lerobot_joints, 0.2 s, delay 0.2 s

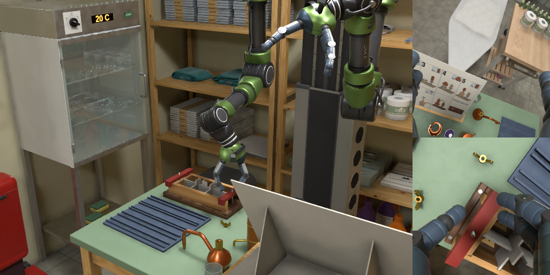R joints -11 -13 96 34 -94 52, 360 -101 895, 21 6 -98, 69 -72 11, 34, tips 0 -26 146, 12 25 146, -12 25 147. L joints 16 12 147 46 -92 113, 547 253 1410, 80 10 -59, 31 -91 28, 126, tips 0 75 145, 12 -74 147, -12 -74 147. Torso joints 832. Base. Camera 1467 817 1626, -69 -63 -36, -67 74 -2
{"right_j1.pos": -11.3, "right_j2.pos": -13.3, "right_j3.pos": 96.2, "right_j4.pos": 33.6, "right_j5.pos": -94.2, "right_j6.pos": 51.8, "right_grip.pos": 27, "right_thumb_x.pos": 0.0, "right_thumb_y.pos": -26.1, "right_thumb_z.pos": 145.8, "right_index_x.pos": 11.5, "right_index_y.pos": 24.8, "right_index_z.pos": 146.2, "right_middle_x.pos": -11.5, "right_middle_y.pos": 25.2, "right_middle_z.pos": 146.8, "left_j1.pos": 15.9, "left_j2.pos": 12.5, "left_j3.pos": 146.7, "left_j4.pos": 45.6, "left_j5.pos": -91.5, "left_j6.pos": 112.5, "left_grip.pos": 100, "left_thumb_x.pos": 0.0, "left_thumb_y.pos": 75.2, "left_thumb_z.pos": 145.4, "left_index_x.pos": 11.5, "left_index_y.pos": -74.0, "left_index_z.pos": 146.5, "left_middle_x.pos": -11.5, "left_middle_y.pos": -74.1, "left_middle_z.pos": 146.5, "t1.pos": 832.0, "forward.pos": 0.0, "left.pos": 0.0, "turn_left.pos": 0.0}

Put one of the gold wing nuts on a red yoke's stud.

{"right_j1.pos": -20.3, "right_j2.pos": 4.4, "right_j3.pos": 73.1, "right_j4.pos": 13.6, "right_j5.pos": -107.6, "right_j6.pos": 19.8, "right_grip.pos": 27, "right_thumb_x.pos": 0.0, "right_thumb_y.pos": -26.2, "right_thumb_z.pos": 145.8, "right_index_x.pos": 11.5, "right_index_y.pos": 25.0, "right_index_z.pos": 146.2, "right_middle_x.pos": -11.5, "right_middle_y.pos": 25.3, "right_middle_z.pos": 146.8, "left_j1.pos": 15.9, "left_j2.pos": 12.4, "left_j3.pos": 146.8, "left_j4.pos": 45.7, "left_j5.pos": -91.5, "left_j6.pos": 112.5, "left_grip.pos": 100, "left_thumb_x.pos": 0.0, "left_thumb_y.pos": 75.2, "left_thumb_z.pos": 145.4, "left_index_x.pos": 11.5, "left_index_y.pos": -74.1, "left_index_z.pos": 146.5, "left_middle_x.pos": -11.5, "left_middle_y.pos": -74.1, "left_middle_z.pos": 146.5, "t1.pos": 832.0, "forward.pos": -0.1, "left.pos": 0.0, "turn_left.pos": 0.0}
